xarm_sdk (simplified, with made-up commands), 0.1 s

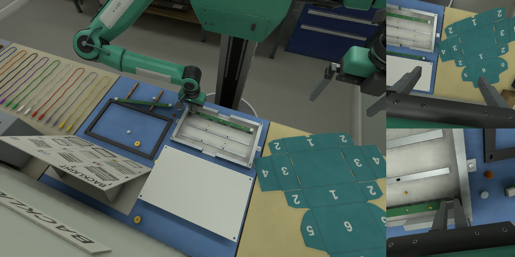R 318 -90 800, 0 0 -100, 0 -100 0, 13. L 424 333 1186, 0 0 -100, 0 100 0, 110. Base. Camera 793 131 1549, -44 -21 -87, -38 93 -3
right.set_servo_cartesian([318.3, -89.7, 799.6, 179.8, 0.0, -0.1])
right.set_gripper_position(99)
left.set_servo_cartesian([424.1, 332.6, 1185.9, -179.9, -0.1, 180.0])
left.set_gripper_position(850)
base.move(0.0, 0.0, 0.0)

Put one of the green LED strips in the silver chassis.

right.set_servo_cartesian([319.2, -89.0, 798.0, 179.9, 0.0, -0.1])
right.set_gripper_position(4)
left.set_servo_cartesian([424.0, 332.4, 1186.0, -179.9, -0.1, 180.0])
base.move(0.1, 0.1, 0.0)
